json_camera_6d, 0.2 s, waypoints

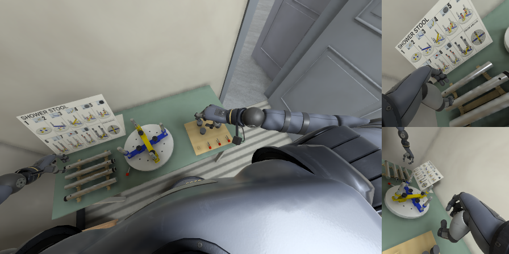R 54 -18 596, -37 29 88, -84 -51 -19, 14, tips 17 26 106, 17 67 107, 6 44 74, -10 40 66, -22 39 59. L -646 198 655, 1 47 88, 37 82 -44, 37, tips 15 -21 124, 24 -73 125, 6 -73 125, -10 -40 66, -22 -39 60. Base. Head -20 62. Camera 820, 0 -47 -88
{"right": {"position": [0.054, -0.018, 0.596], "rotation": [-0.394, 0.812, -0.432, -0.840, -0.508, -0.189], "gripper": 0.014, "thumb": [0.017, 0.026, 0.106], "index": [0.017, 0.067, 0.107], "middle": [0.006, 0.044, 0.074], "ring": [-0.010, 0.040, 0.066], "little": [-0.022, 0.039, 0.059]}, "left": {"position": [-0.646, 0.198, 0.655], "rotation": [0.928, -0.331, 0.173, 0.374, 0.816, -0.442], "gripper": 0.037, "thumb": [0.015, -0.021, 0.124], "index": [0.024, -0.073, 0.125], "middle": [0.006, -0.073, 0.125], "ring": [-0.010, -0.040, 0.066], "little": [-0.022, -0.039, 0.060]}, "base": [0.000, 0.000, 0.000], "head": [-0.348, 1.082]}

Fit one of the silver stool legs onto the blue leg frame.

{"right": {"position": [0.054, -0.018, 0.596], "rotation": [-0.393, 0.811, -0.432, -0.840, -0.508, -0.190], "gripper": 0.014, "thumb": [0.017, 0.026, 0.106], "index": [0.016, 0.067, 0.108], "middle": [0.006, 0.044, 0.074], "ring": [-0.010, 0.040, 0.066], "little": [-0.021, 0.039, 0.058]}, "left": {"position": [-0.648, 0.190, 0.697], "rotation": [0.924, -0.336, 0.181, 0.382, 0.819, -0.429], "gripper": 0.037, "thumb": [0.015, -0.021, 0.124], "index": [0.024, -0.073, 0.125], "middle": [0.006, -0.072, 0.125], "ring": [-0.009, -0.041, 0.066], "little": [-0.021, -0.039, 0.060]}, "base": [0.000, 0.000, 0.000], "head": [-0.345, 1.081]}
